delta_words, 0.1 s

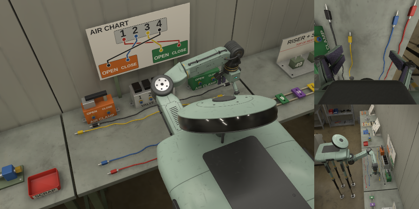R 276 1039 1035, 0 100 0, 38 0 -93, 116. Base. Camera 1996, -5 73 68, 100 7 0

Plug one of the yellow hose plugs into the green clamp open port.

R left 4 down 6 away 10 cw 1 close 40
